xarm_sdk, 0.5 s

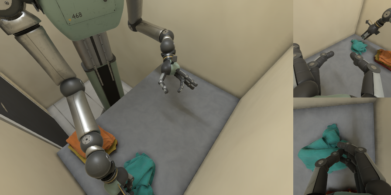R 658 -202 98, 39 10 -92, 27 -96 1, 0, tips 0 -5 145, 23 -3 144, 0 8 149, -23 -3 145. L 446 184 264, 82 -47 -34, -50 -87 0, 42, tips 0 31 145, 23 -102 129, 0 -29 147, -23 -103 129. Base. Camera 721 -136 785, -48 30 -82, 55 83 -2
right.set_servo_cartesian([658.2, -201.7, 97.9, 179.5, -23.5, 15.7])
right.set_gripper_position(0)
right.move_thumb(0.0, -5.4, 145.0)
right.move_index(23.0, -3.0, 144.2)
right.move_middle(0.0, 7.9, 149.0)
right.move_ring(-23.0, -3.1, 144.7)
left.set_servo_cartesian([445.9, 183.7, 263.7, -179.7, -70.2, -30.2])
left.set_gripper_position(283)
left.move_thumb(0.0, 30.6, 145.1)
left.move_index(23.0, -102.4, 129.3)
left.move_middle(0.0, -29.1, 146.5)
left.move_ring(-23.0, -103.1, 128.7)
base.move(0.0, 0.0, 0.0)

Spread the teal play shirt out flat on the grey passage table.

right.set_servo_cartesian([658.3, -202.0, 97.8, 179.5, -23.6, 15.7])
right.set_gripper_position(201)
right.move_thumb(0.0, -29.7, 147.1)
right.move_index(23.0, 28.7, 148.7)
right.move_middle(0.0, 29.8, 148.8)
right.move_ring(-23.0, 27.9, 148.9)
left.set_servo_cartesian([445.8, 183.5, 263.9, -179.7, -70.2, -30.2])
left.set_gripper_position(282)
left.move_thumb(0.0, 30.2, 145.0)
left.move_index(23.0, -102.2, 129.5)
left.move_middle(0.0, -29.2, 146.5)
left.move_ring(-23.0, -103.3, 128.6)
